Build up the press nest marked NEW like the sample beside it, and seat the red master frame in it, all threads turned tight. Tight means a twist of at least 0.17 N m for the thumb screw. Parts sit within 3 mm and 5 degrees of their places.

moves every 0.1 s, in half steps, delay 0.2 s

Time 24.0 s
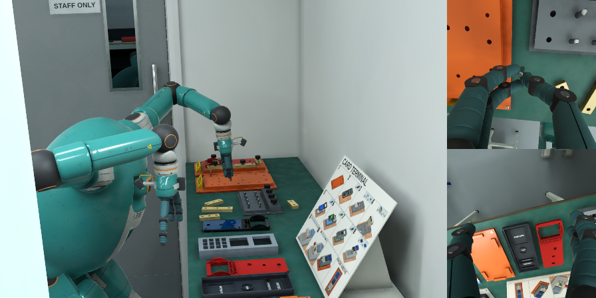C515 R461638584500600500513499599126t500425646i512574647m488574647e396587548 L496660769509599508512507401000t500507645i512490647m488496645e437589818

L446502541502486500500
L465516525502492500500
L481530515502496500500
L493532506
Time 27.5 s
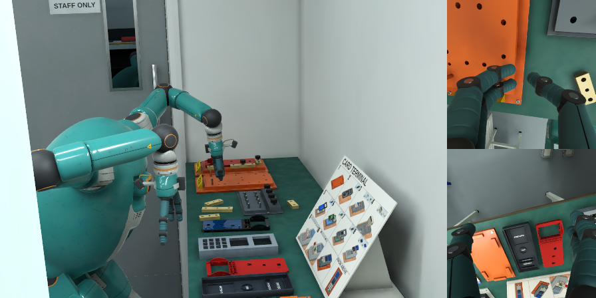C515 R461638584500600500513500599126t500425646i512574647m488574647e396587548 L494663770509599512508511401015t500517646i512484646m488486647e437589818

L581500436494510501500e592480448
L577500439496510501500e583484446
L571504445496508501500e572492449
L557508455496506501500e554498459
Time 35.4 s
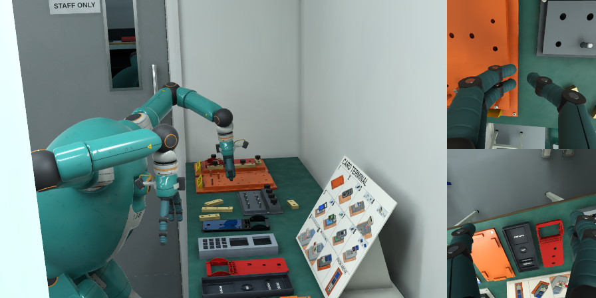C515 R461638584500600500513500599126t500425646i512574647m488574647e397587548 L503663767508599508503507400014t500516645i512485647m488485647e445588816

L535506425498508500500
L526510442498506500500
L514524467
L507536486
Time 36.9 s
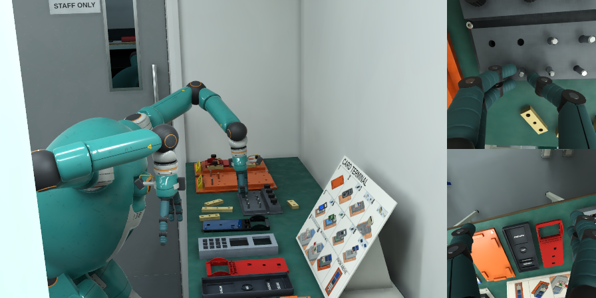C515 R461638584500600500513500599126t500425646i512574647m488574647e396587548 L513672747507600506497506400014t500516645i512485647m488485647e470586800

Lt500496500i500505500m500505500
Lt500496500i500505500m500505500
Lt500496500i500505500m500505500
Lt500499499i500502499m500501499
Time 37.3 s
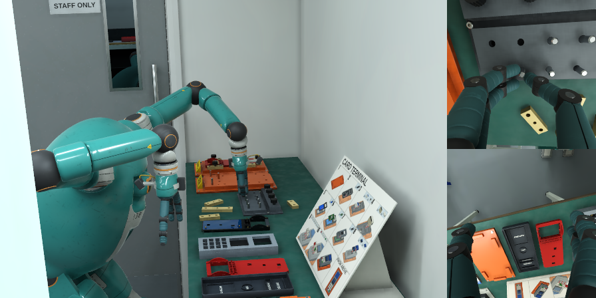C515 R461638584500600500513500599126t500425646i512574647m488574647e396587548 L513672747507600506497506400004t500511645i512491647m488491647e470586800

Lt500497498i500504497m500502498
Lt500494497i500506497m500503498
Lt500492497i500507497m500504498
L500492500
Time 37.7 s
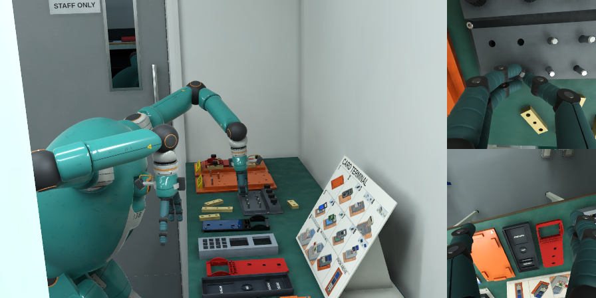C515 R461638584500600500513500599126t500425646i512574647m488574647e396587548 L513672747507600506497506400000t500510645i512492647m488494645e470586800

L500478500i500508497m500503499
L499460502
L496448507e478478510
L487452522500496500500
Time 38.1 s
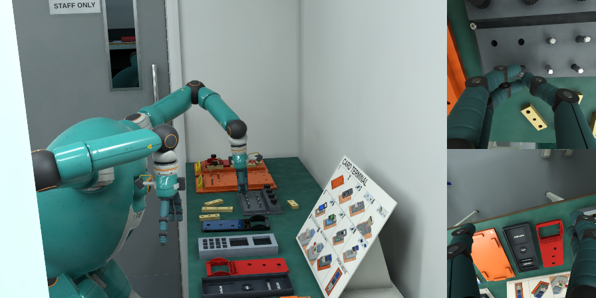C515 R461638584500600500513500599126t500425646i512574647m488574647e396587548 L513669747507600506497506400000t500508644i512491647m488497644e470585801

L476470543502492500500
L463488567501488498500
L455496582501486498500
L450498587504484499500
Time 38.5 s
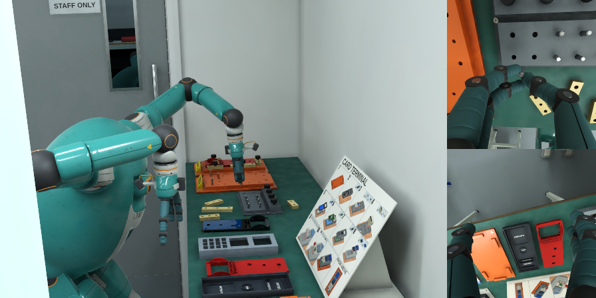C515 R461638584500600500513499599126t500425646i512574647m488574647e396587548 L509660753507600507501506400000t500508644i512491647m488498644e463583805

L450500589504484499500
L450500587504484499500
L450500587504484499500
L456498579504484499500
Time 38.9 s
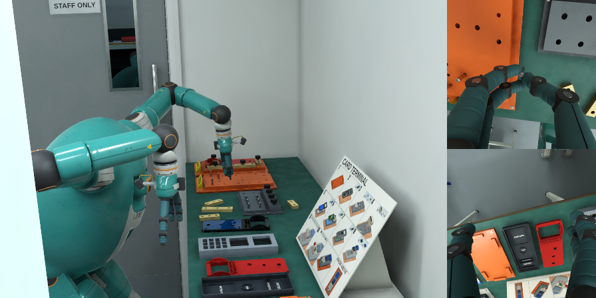C515 R461638584500600501513499599126t500425646i512574647m488574647e396587548 L497660775508599509514508401000t500508644i512491647m488498644e438590818

L463500567502486500500e425528513
L473508548502492500500
L483524529502496500500
L491532513
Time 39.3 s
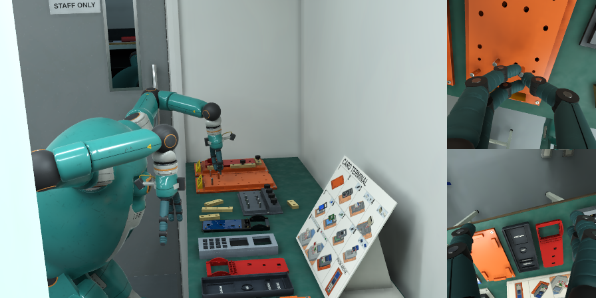C515 R461638584500600500513499599126t500425646i512574647m488574647e396587548 L489660788508599511523509403000t500508644i512491647m488498644e424594821

L499528504
L500520500
hold
hold
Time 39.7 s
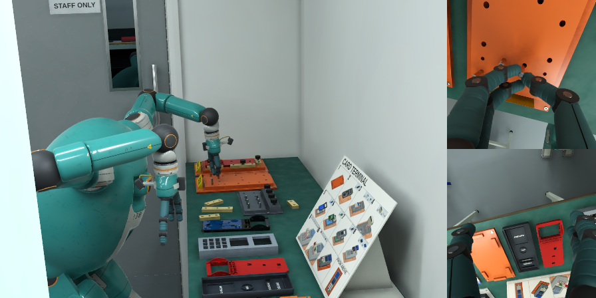C515 R461638584500600500513500599126t500425646i512574647m488574647e396587548 L488667791507599512524510403000t500508644i512491647m488498644e420595821

hold
L506502499500512500500i500509496
L508506498500522500500
L504506499500516500500
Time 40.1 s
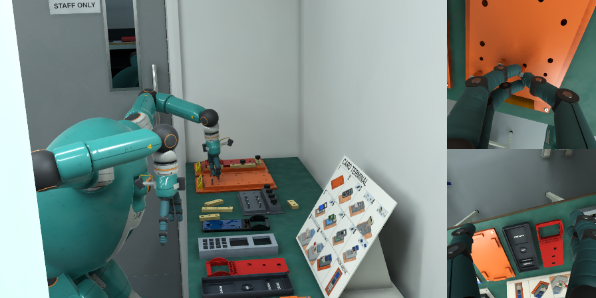C515 R461638584500600500513500599126t500425646i512574647m488574647e396587548 L488667791508599512523510403000t500508644i512491647m488498644e420595821

L500506500
L498506500
L498506500
L500506500
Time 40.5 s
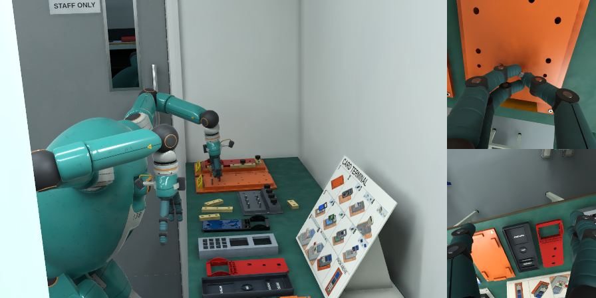C515 R461638584500600500513500599126t500425646i512574647m488574647e396587548 L488668790509599511514510401000t500508645i512492647m488498644e421594821

L500506500
hold
hold
Lt500496499i500507498
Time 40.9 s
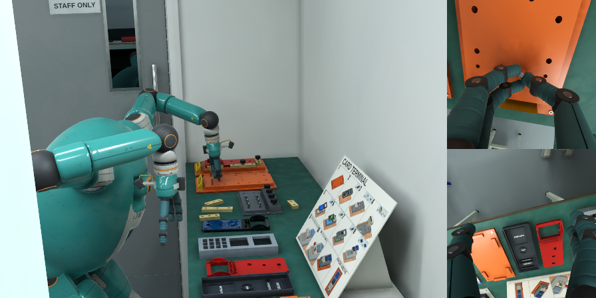C515 R461638584500600500513500599126t500425646i512574647m488574647e396587548 L488669790509599511514510401000t500508644i512492646m488498644e421594821

L500500500t500499499i500502499m500501500
L502498500t500501500i500499500m500499500
L502496501t500502500i500498500m500497500
L502484500t500503500i500497500m500496500
L501472498500502500500t500504500i500496500m500495501
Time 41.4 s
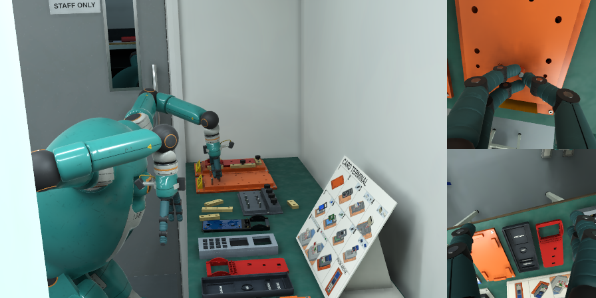C515 R461638584500600500513500599126t500425646i512574647m488574647e396587548 L489669790509599511514510401000t500510645i512490647m488497644e421594821

L510472483t500506500i500495499m500491501
L522480465498502500500t500504501i500496500m500492502
L537492443498504500500m500493502
L550498428498508500500
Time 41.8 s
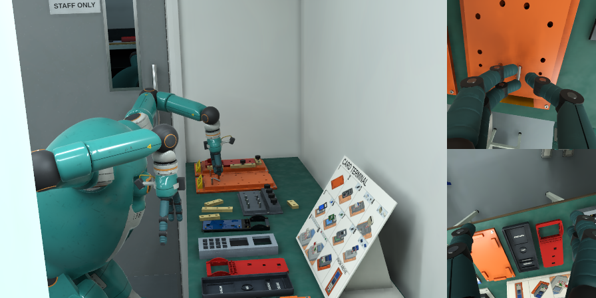C515 R461638584500600500513500599126t500425646i512574647m488574647e396587548 L490664788509599511513509401009t500515645i512486646m488491645e422594821

L553502418499508502500t500501500m500497500
L555502416499508502500m500498500
L556502413496508501500e602472455
L557500415496506501500
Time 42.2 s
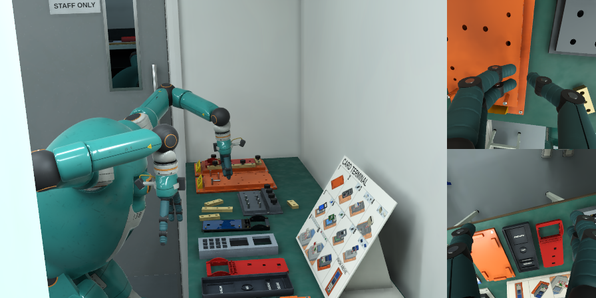C515 R461638584500600500513500599126t500425646i512574647m488574647e396587548 L501663772508599509508509401014t500516646i512485647m488485646e440589817

L557500415498506500500
L553504416498508500500
L552502419496508501500
L549500426496506501500e563486441
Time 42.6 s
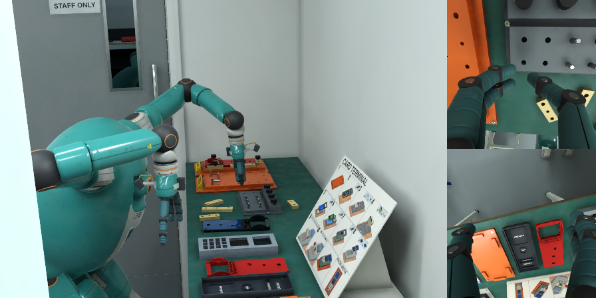C515 R461638584500600500513500599126t500425646i512574647m488574647e396587548 L513663754508599508503508400015t500517645i512485647m488485646e461584806

L540506438498506500500e553494447
L528514456e538502462
L515526478
L504534493
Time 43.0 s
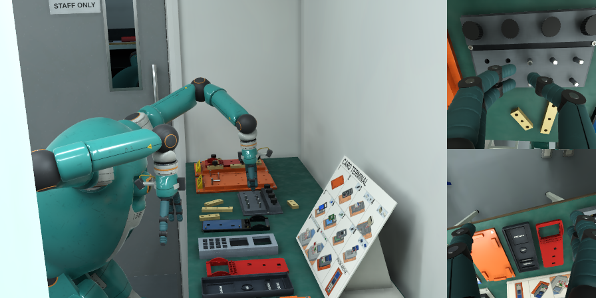C515 R461638584500600500513500599126t500425646i512574647m488574647e396587548 L523664739507600506498506400015t500517645i512485647m488485646e476582794

L500532500
L500524500
L500512500
L500504500
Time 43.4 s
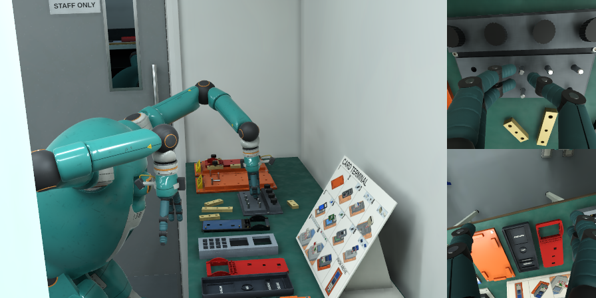C515 R461638584500600500513500599126t500425646i512574647m488574647e396587548 L524671738507600506498506400015t500517645i512485647m488485646e480585790

hold
hold
L500500502500502500500
Lt500496500i500504500m500504500
Lt500495500i500505500
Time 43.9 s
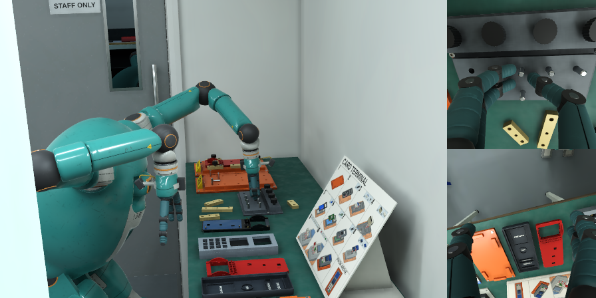C515 R461638584500600500513500599126t500425646i512574647m488574647e396587548 L524672738507600506498506400015t500517645i512485647m488485646e480585790

Lt500495500i500505500m500505500
Lt500495500i500505500m500505500
Lt500495500i500505500m500505500
Lt500495500i500506500m500505500
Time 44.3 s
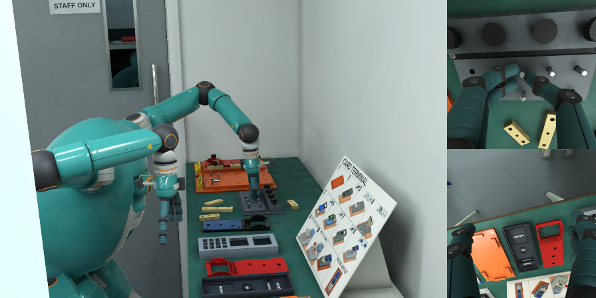C515 R461638584500600500513500599126t500425646i512574647m488574647e396587548 L524672738508600506497506400006t500512645i512489647m488489646e480585790

Lt500501500i500501500m500505500
L500502500t500497498i500503498m500501499
Lt500494497i500506497m500502498
Lt500490495i500508496m500504497
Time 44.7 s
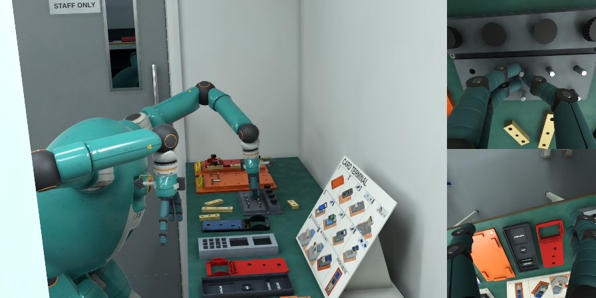C515 R461638584500600500513500599126t500425646i512574647m488574647e396587548 L524672738508600506497506400001t500510646i512491648m488494647e480585790

L500498500t500491496
L498484500t500493497
L499466502m500501500
L498450507i500509497
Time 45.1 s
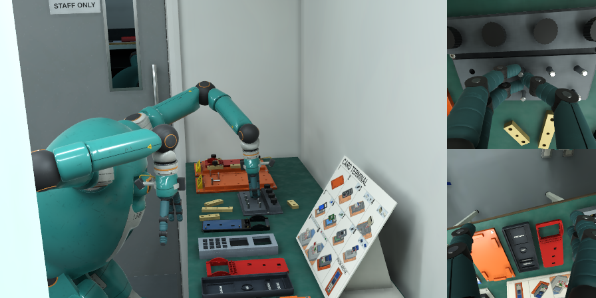C515 R461638584500600500513500599126t500425646i512574647m488574647e396587548 L524671738507600506497506400000t500508644i512491647m488497644e480585790

L494444516
L481460540500496500500
L470482568502492500500e446494549
L462496586502490500500
